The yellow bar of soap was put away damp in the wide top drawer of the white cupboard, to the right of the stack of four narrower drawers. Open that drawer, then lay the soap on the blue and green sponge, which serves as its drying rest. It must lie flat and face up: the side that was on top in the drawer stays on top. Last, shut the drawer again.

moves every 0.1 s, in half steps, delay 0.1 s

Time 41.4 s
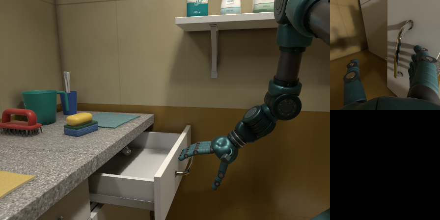C512 R522594442431571517432429517126t500424644i535573647m512573647r488573647l465573647

R380500529
R381500527
R381500527
R391500526m500502499
R404500524l500502499
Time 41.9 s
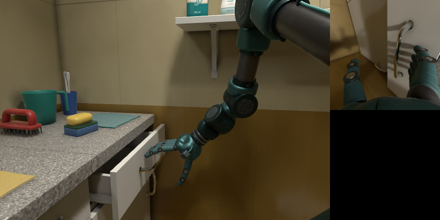C512 R497594448431571517432429517126t500424644i535574647m512573647r488574646l465573647

R424500520
R444500514
R463500508r500501500
R476500506
R482500505m500499500r500499500l500500501
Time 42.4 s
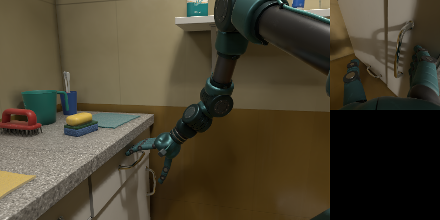C512 R481594451431571517431429517126t500424644i535574647m512575646r488575646l465575646

R484500504m500499500l500499500
hold
hold
Rm500501500r500501500
hold
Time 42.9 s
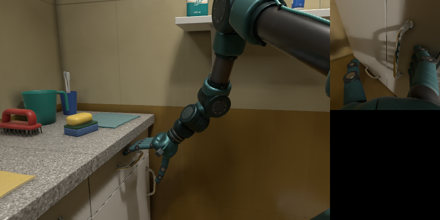C512 R480593452431570517432428517126t500424644i535573647m512573647r488573647l465573647

Ri500502500l500502500
R506498499m500502500r500502500
R524492494
R548482488r500501500
R568470482m500499500r500499500
R572462482i500499500l500499500
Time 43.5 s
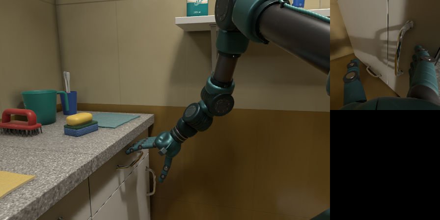C512 R485591450431571517432429517126t500424644i535575647m512575647r488575647l465575647

R570456483
R559460487
R548466488
R530476493
R516488496
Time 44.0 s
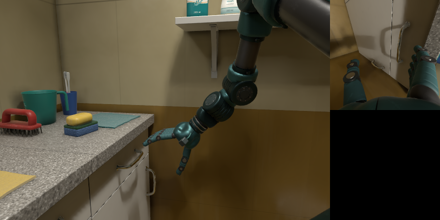C512 R500582447431571518431429517126t500424644i535574647m512574647r488574647l465574647

hold
hold
hold
hold
hold
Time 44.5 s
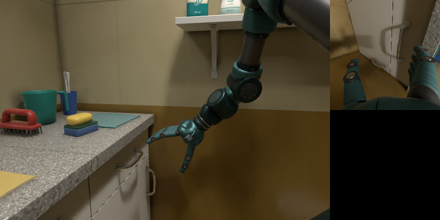C512 R501581447431571517431429517126t500424644i535574647m512574647r488574647l465574647

hold
hold
hold
hold
hold
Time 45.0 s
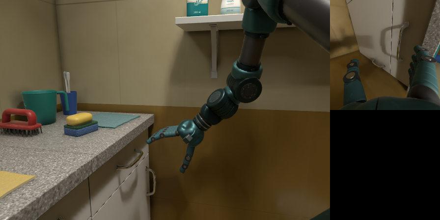C512 R501581447431571517431429517126t500424644i535574647m512574647r488574647l465574647

done
